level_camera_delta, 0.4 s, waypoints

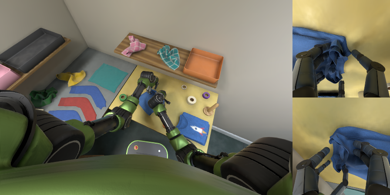R 114 830 414, 7 95 29, -59 28 -76, 58, tips 0 -38 145, 12 37 146, -12 37 146. L 57 848 508, 1 99 -10, 71 7 70, 52, tips 0 35 145, 12 -34 147, -12 -34 147. Base. Camera 876, 0 89 46, 100 0 0

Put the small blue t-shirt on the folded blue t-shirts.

R503499502501502501501i500500500m500500500 L500503499496500504499t500500501i500501500m500500500 B500500500
